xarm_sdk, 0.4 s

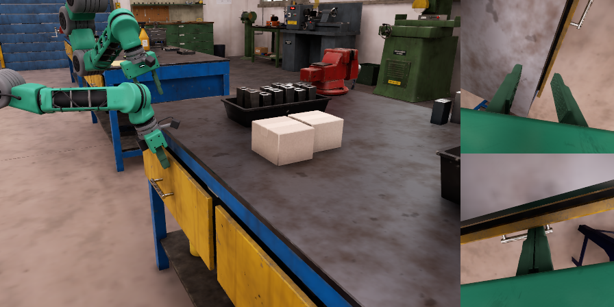R 473 138 156, 15 30 -94, 90 -43 0, 0. L 300 247 338, 12 27 -95, -40 -87 -30, 50. Base. Camera 1286 -553 603, -59 72 -36, 78 63 -1
right.set_servo_cartesian([473.3, 138.3, 155.7, 179.8, -19.7, 64.7])
right.set_gripper_position(0)
left.set_servo_cartesian([300.0, 247.4, 337.7, -162.6, 0.1, -24.4])
left.set_gripper_position(409)
base.move(0.0, 0.0, 0.0)

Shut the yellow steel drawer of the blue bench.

right.set_servo_cartesian([476.7, 143.6, 156.6, 179.7, -19.9, 64.7])
left.set_servo_cartesian([300.6, 248.6, 338.1, -162.6, 0.1, -24.4])
base.move(-0.1, -0.1, 0.0)
